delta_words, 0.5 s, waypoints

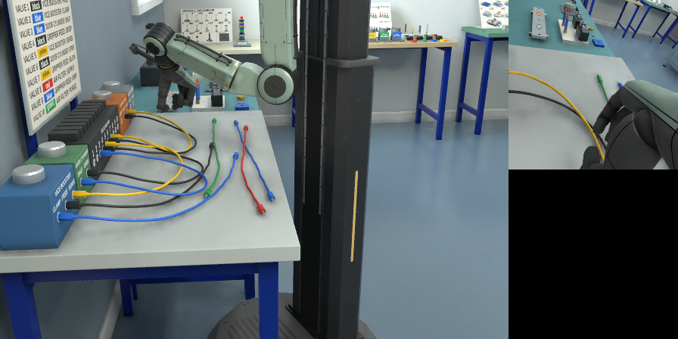R -260 405 1612, -25 97 5, 54 9 84, 10, tips 22 36 129, 23 78 130, 8 52 89, -13 48 80. Base. Camera 1357, 0 35 94, 100 1 0

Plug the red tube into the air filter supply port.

R right 142 down 7 away 72 tipaway 3 cw 35 tipleft 2t500500500i500500500m500500500r500501499 B500500500
